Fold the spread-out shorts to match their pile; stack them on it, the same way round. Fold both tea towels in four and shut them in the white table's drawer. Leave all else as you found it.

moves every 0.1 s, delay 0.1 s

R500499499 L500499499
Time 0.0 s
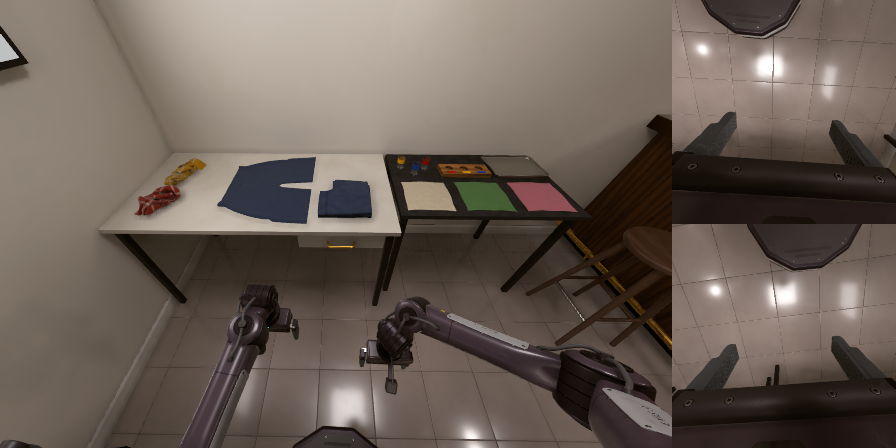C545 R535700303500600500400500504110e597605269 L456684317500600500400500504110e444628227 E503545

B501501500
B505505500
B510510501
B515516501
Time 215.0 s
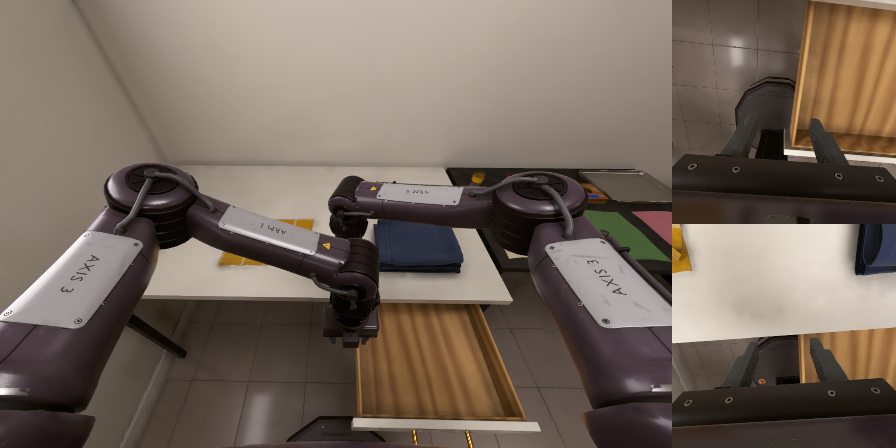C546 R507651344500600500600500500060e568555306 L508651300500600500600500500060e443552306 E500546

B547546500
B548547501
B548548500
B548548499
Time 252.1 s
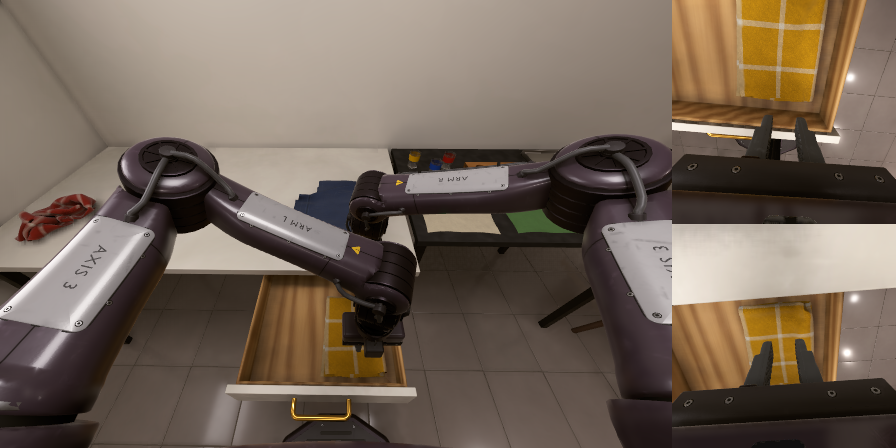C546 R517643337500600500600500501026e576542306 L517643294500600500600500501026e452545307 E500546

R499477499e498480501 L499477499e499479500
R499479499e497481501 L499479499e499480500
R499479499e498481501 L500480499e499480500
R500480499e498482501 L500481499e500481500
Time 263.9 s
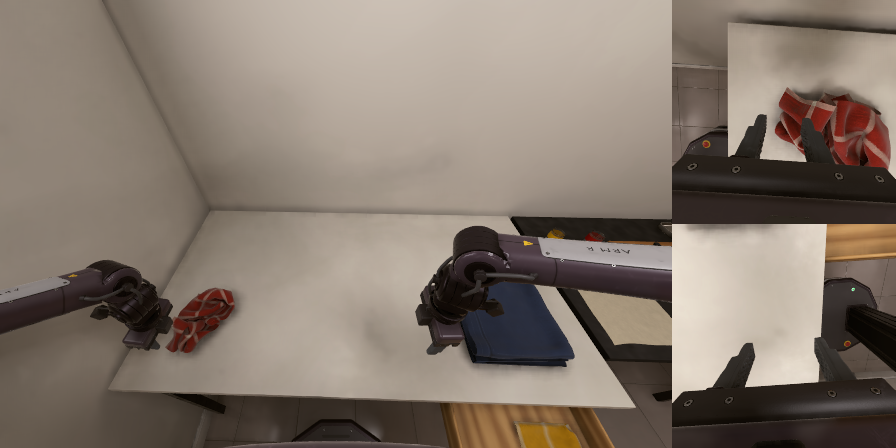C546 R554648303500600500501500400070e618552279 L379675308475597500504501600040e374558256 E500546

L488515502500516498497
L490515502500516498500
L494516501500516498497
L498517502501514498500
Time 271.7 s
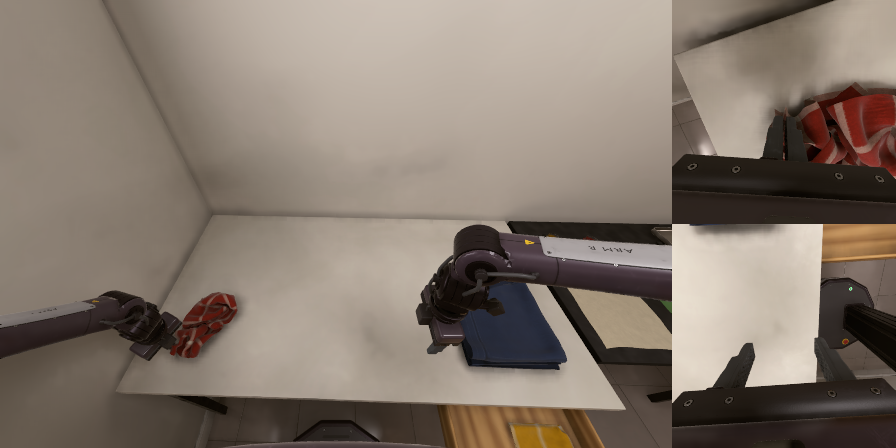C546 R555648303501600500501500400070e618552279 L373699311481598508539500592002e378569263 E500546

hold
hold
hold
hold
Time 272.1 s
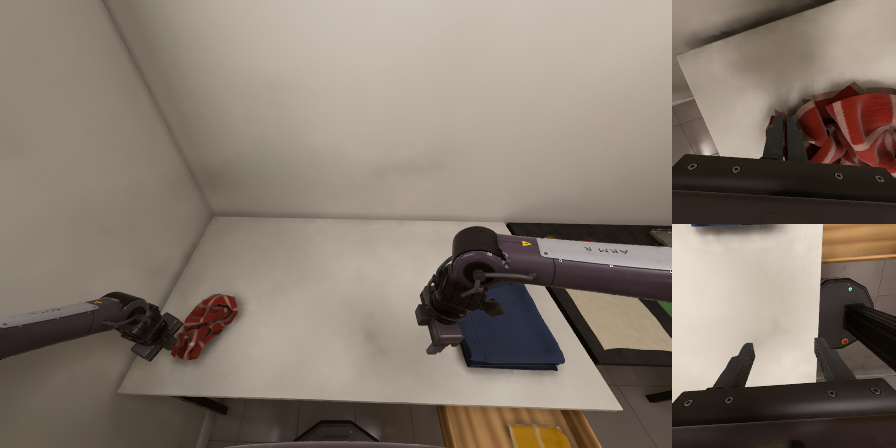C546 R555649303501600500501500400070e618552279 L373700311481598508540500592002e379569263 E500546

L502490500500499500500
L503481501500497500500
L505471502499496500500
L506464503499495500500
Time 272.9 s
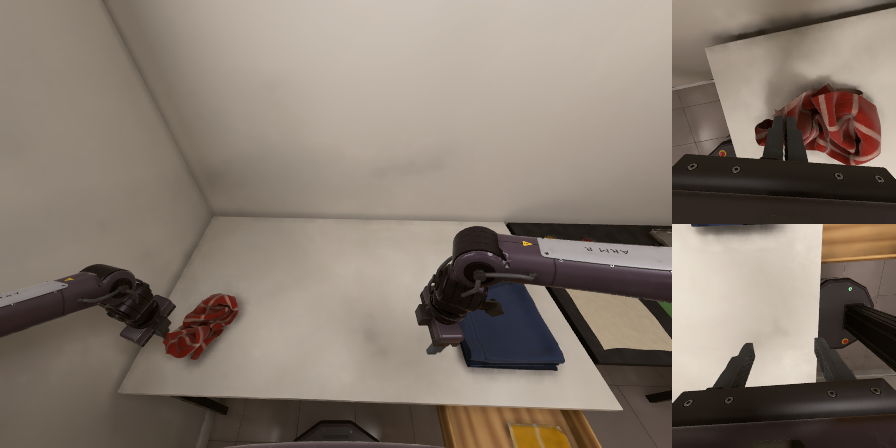C546 R555649303501600500501500400070e618552279 L377677313481598504528501596002e374561256 E500546

L511463504499493500500
L512464504499494499500
L513465504499495499500
L513465504499495499500
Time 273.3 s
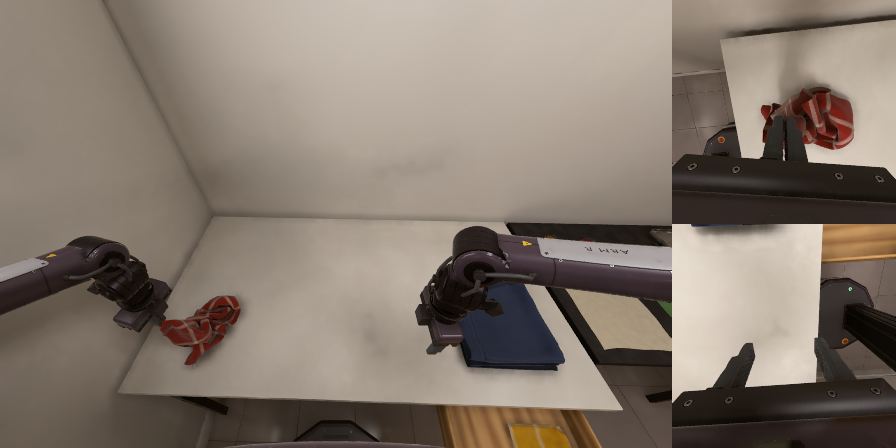C546 R555649303501600500501500400070e618552279 L381662316482598501519502598002e373557253 E500546

L514465505499496498500
L516466506500497497500
L517466506500498497500
Re499500502 L518466506500498498500e502491508
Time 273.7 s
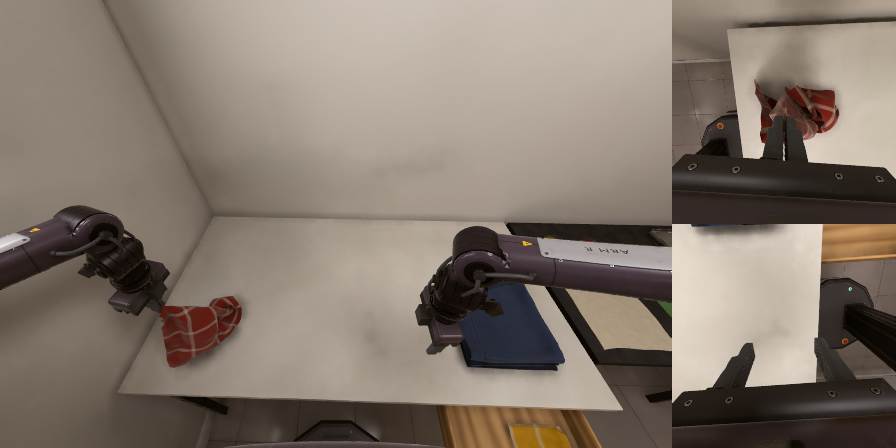C546 R555649303501600500501500400070e618552279 L387647318486599500514502599002e373554253 E500546

L521466506500498498500
L522467507500498497500
L522467507500498497500e507472514
L523466507500498497500e509467515
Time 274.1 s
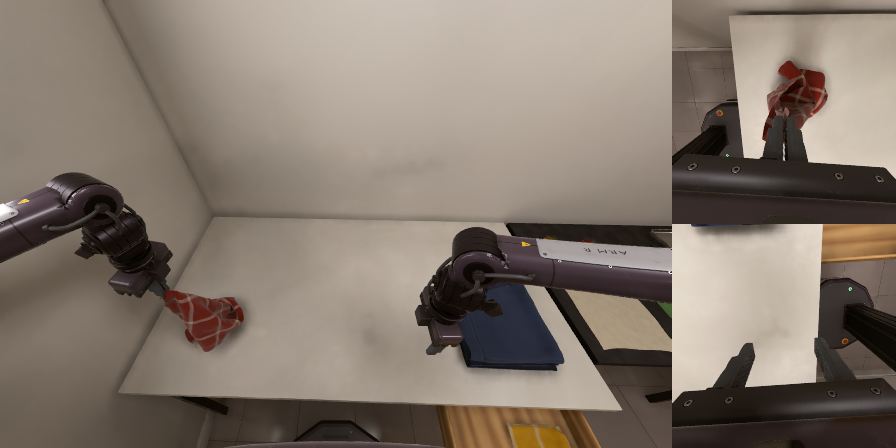C546 R555649303501600500501500400070e618552279 L396633322490599500511501599002e374551256 E500546

L524464506500498497500e510467513
L525465506500498498500e511470513
L525468506500498498500e512473513
L526469507500498497500e513475513
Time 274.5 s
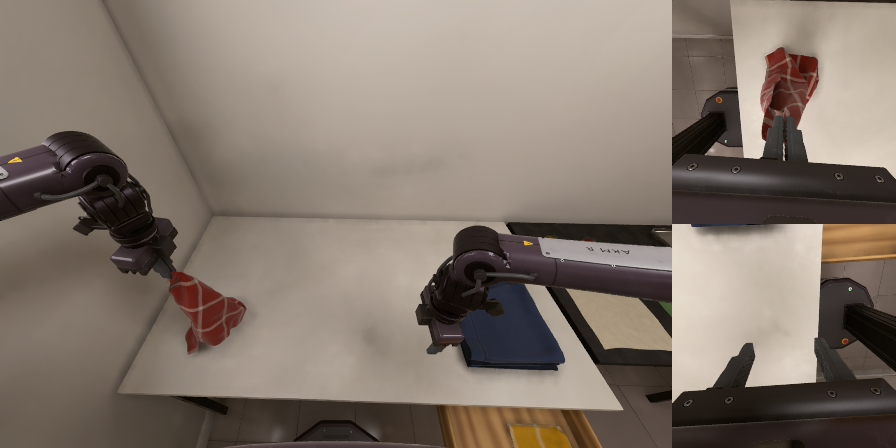C546 R554648303501600500501500400070e618552279 L406617325493600500508501600002e377536260 E500546

L526471507500498497500e513478512
L526471506500498497500e513479511
L527472505500498497500e514480510
L527473504501498497500e515480509
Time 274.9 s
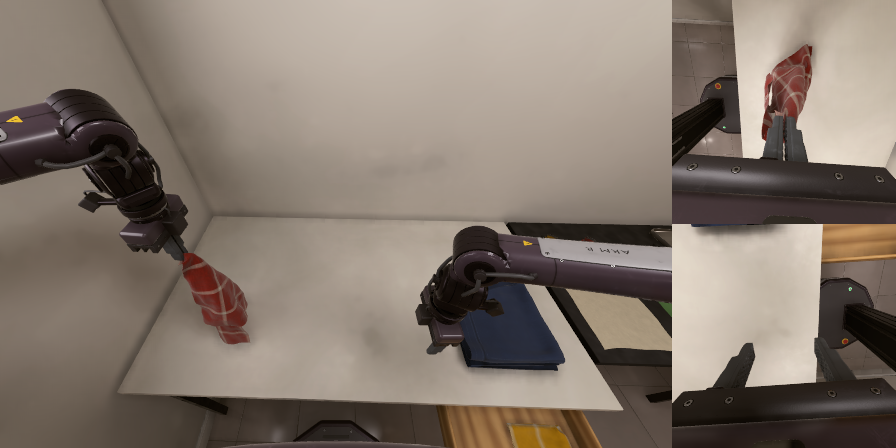C546 R554648303501600500501500400070e618552278 L417605328497600500505501600002e382527265 E500546

L527474504500498498500e517477509
L527475503e521472509
L528476503500499499500e523473508
L529476504e525474507
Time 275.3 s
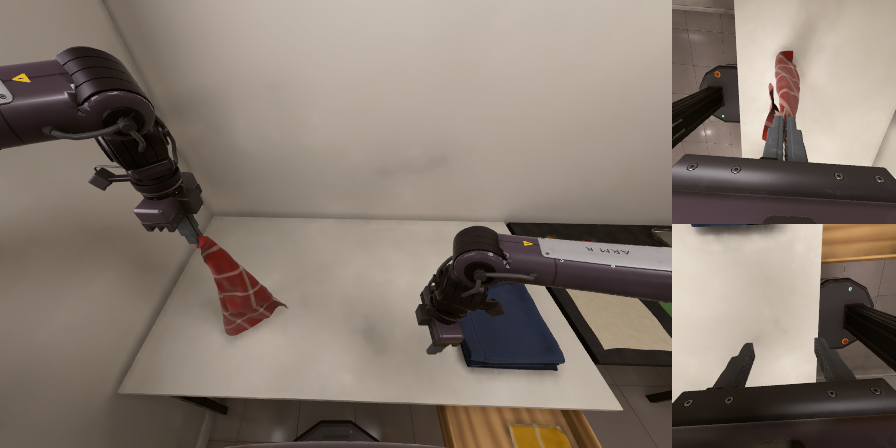C546 R554648303501600500501500400070e618552279 L429594331499600500503500600002e389516268 E500546

L529476504e526476507
L530477503500499500500e525480508
L531478502e527480507
L532478502e528481506
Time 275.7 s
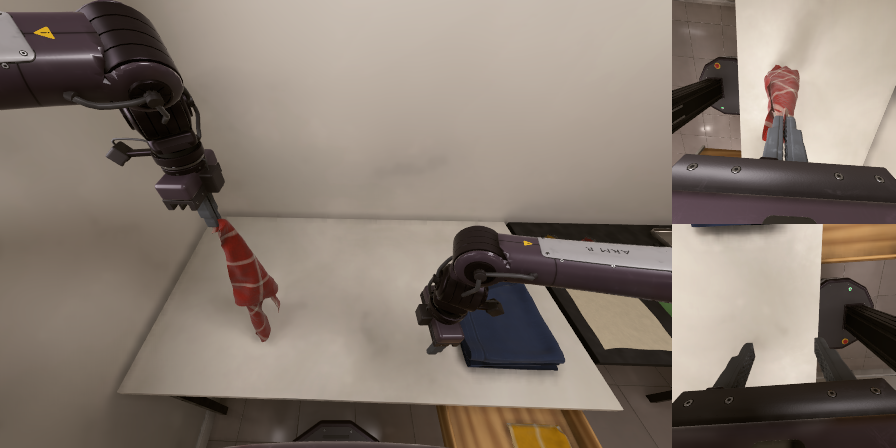C546 R554648303500600500501500400070e618552279 L440585333500600500502500600002e399506270 E500546

L532479502501499500500e527486508
L533480502e526489509
L534481502e531486506
L534481502e533485504
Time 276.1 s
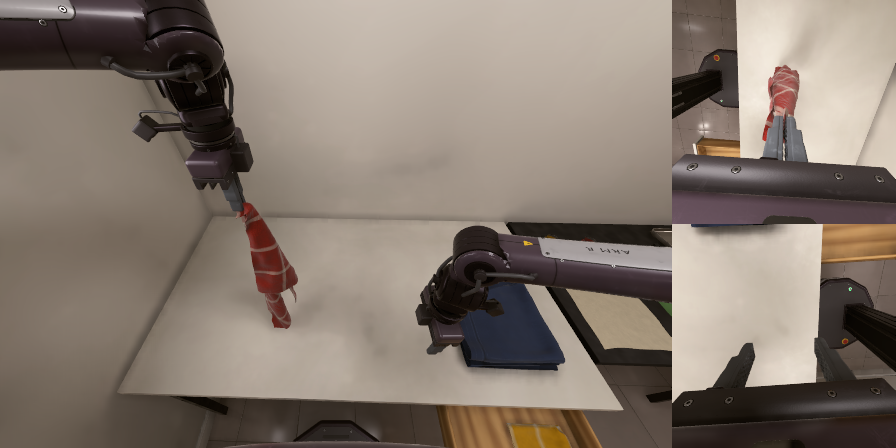C546 R554648303500600500501500400070e618552279 L457575334499600500501500600002e410499272 E500546

L535482501500499499500e531489506
L534483501
L527487501
L519491500e522496502
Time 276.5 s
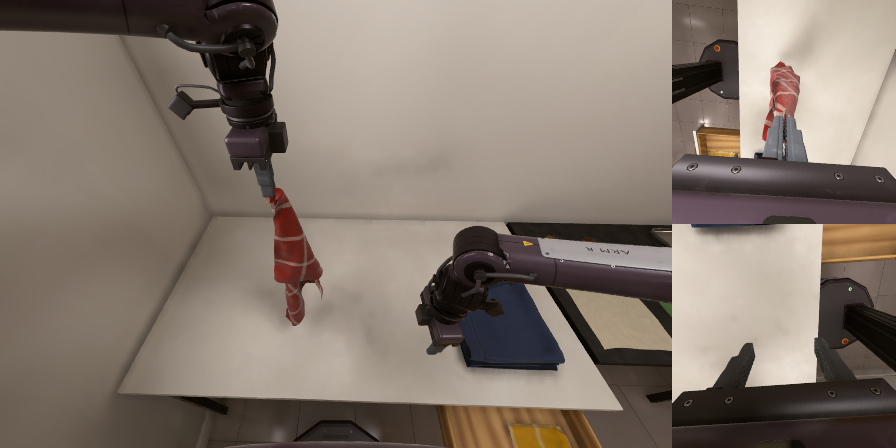C546 R554648303500600500501500400070e617552279 L472568336500600500500500600002e423493274 E500546

L509495499e514496500
hold
L498499498
hold
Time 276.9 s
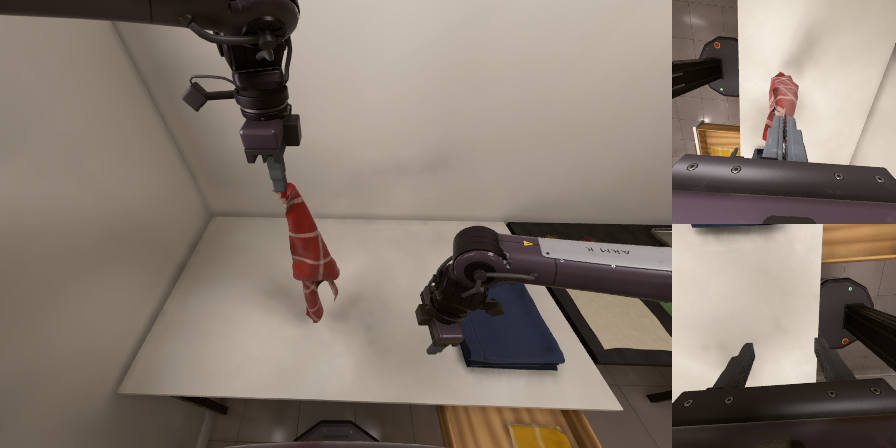C546 R554648303500600500501500400070e617552278 L475566336500600500500500600002e428492274 E500546

hold
hold
L498500498
hold
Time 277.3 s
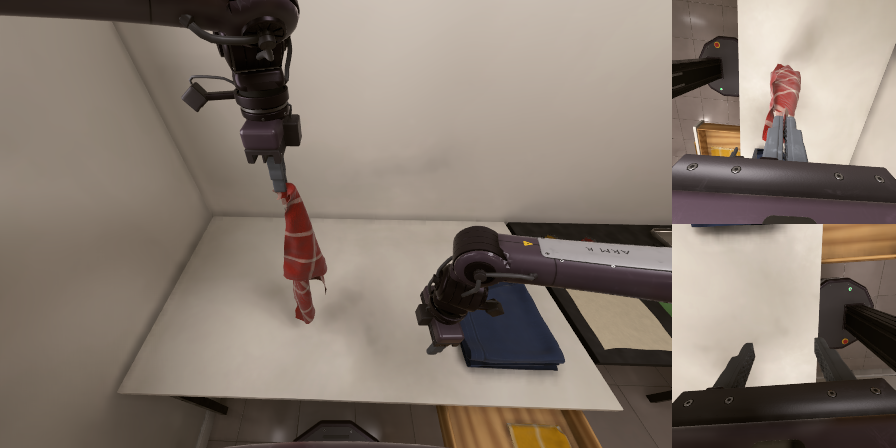C546 R554648303500600500501500400070e617552278 L476566336500600500500500600002e428492274 E500546

hold
hold
hold
hold
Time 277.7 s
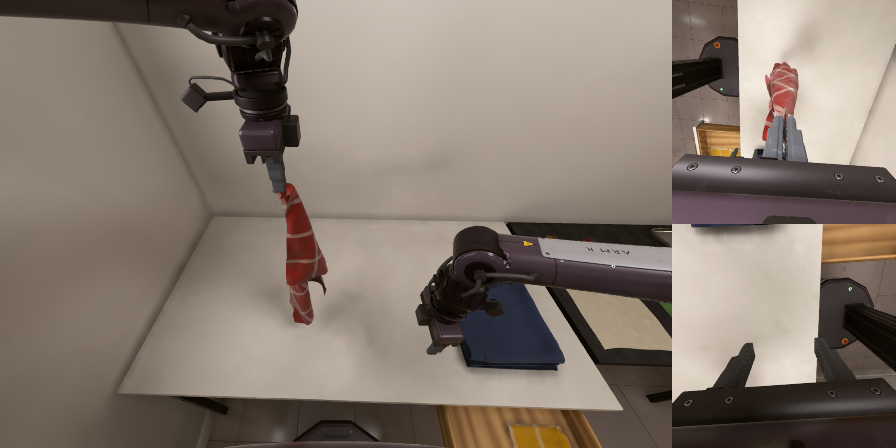C546 R554648303500600500501500400070e617552278 L475566336500600500500500600002e428492274 E500546

hold
hold
hold
hold
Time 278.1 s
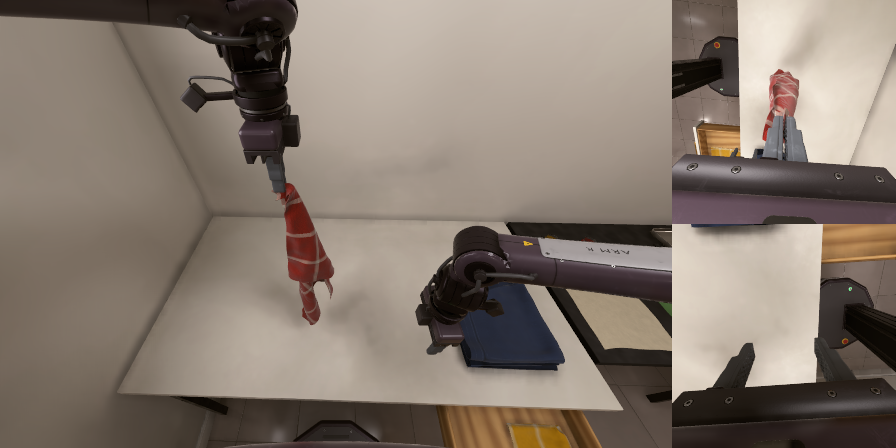C546 R554648303500600500501500400070e617552278 L475566336500600500500500600002e428492274 E500546

hold
hold
hold
hold
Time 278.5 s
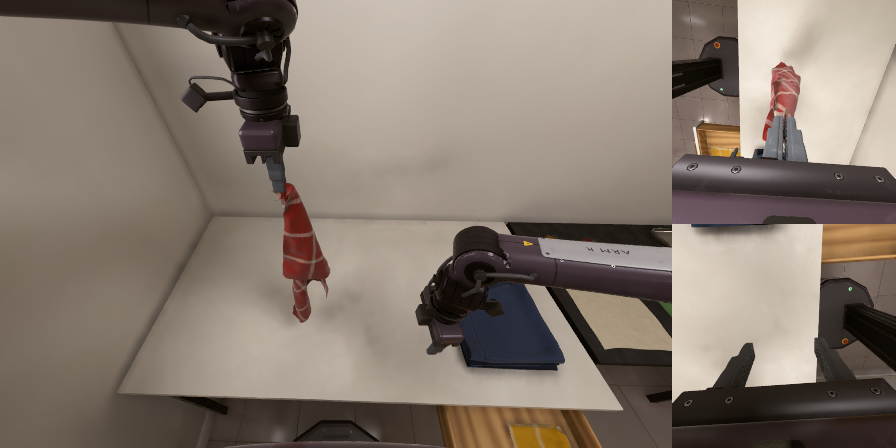C546 R554648303500600500501500400070e617552278 L475566336500600500500500600002e428492274 E500546

hold
hold
hold
hold
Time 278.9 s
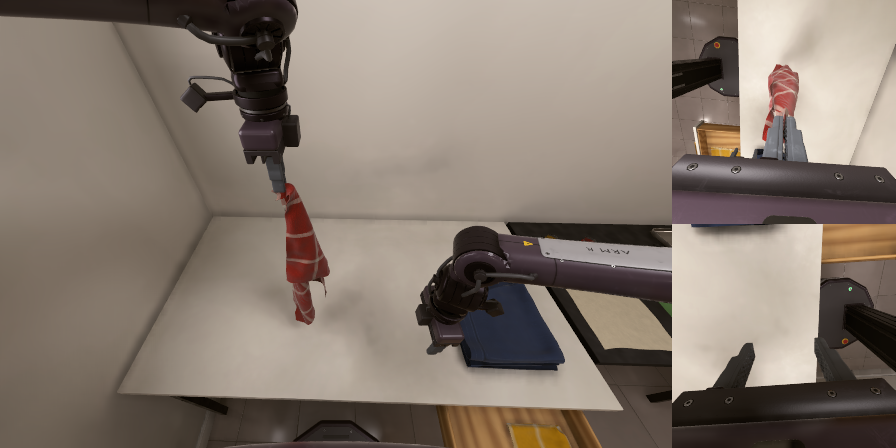C546 R554648303500600500501500400070e617552278 L475566336500600500500500600002e428492274 E500546

hold
hold
hold
hold
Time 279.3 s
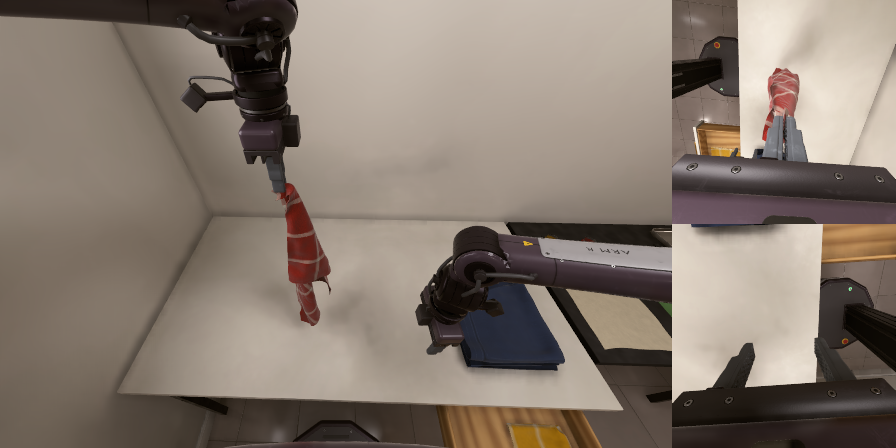C546 R554648303500600500501500400070e617552278 L475566336500600500500500600002e428492274 E500546

hold
hold
hold
hold
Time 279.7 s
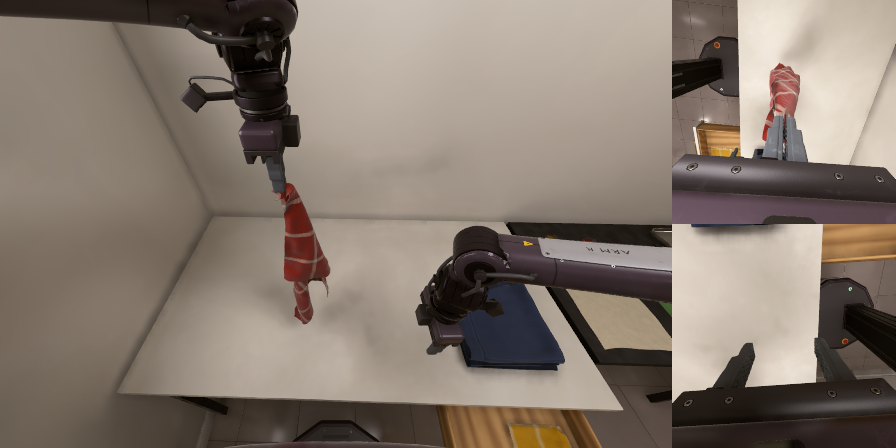C546 R554648303500600500501500400070e617552278 L475566336500600500500500600002e428492274 E500546

hold
hold
hold
hold
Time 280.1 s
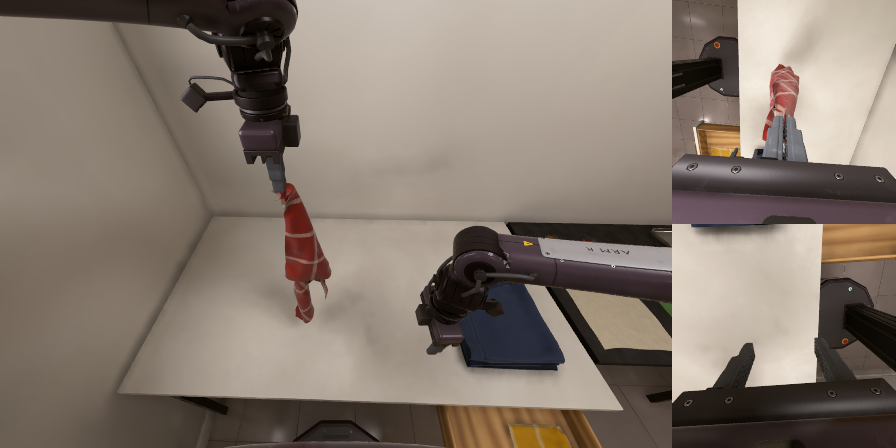C546 R554648303500600500501500400070e617552278 L475566336500600500500500600002e428492274 E500546

hold
hold
hold
hold
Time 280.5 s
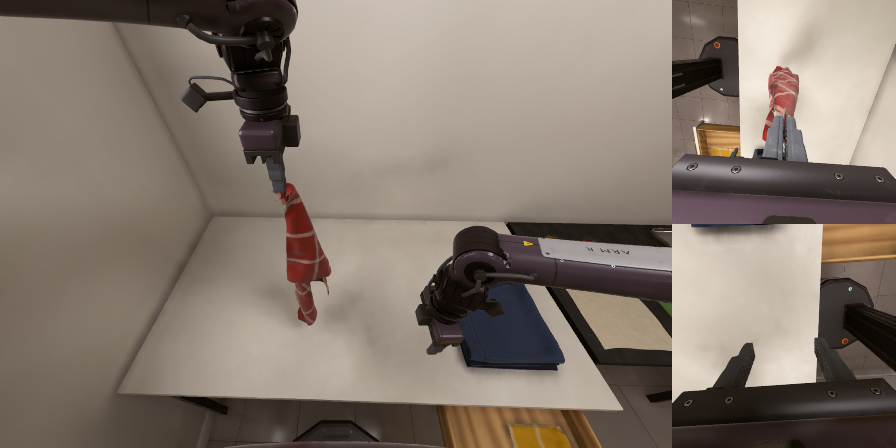C546 R554648303500600500501500400070e617552278 L475566336500600500500500600002e428492274 E500546

hold
hold
hold
hold
